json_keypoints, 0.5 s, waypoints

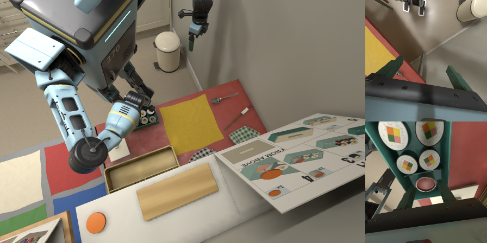R 229 -217 50, -18 -19 -97, 74 -68 -1, 56. L 358 267 232, 0 -1 -100, 1 100 -1, 110. Base. Camera 578 -406 964, -11 31 -94, 90 44 4
{"right": {"points": [250.4, -194.0, 165.8, 200.8, -190.8, 50.1, 256.9, -242.3, 49.7]}, "left": {"points": [358.2, 268.3, 351.6, 359.0, 331.5, 230.7, 358.0, 201.6, 232.6]}, "base": [0.0, 0.0, 0.000]}

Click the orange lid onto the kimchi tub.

{"right": {"points": [252.7, -187.4, 195.8, 203.1, -184.1, 80.1, 259.2, -235.6, 79.7]}, "left": {"points": [357.8, 267.4, 351.0, 357.8, 332.2, 230.9, 357.9, 202.2, 231.0]}}
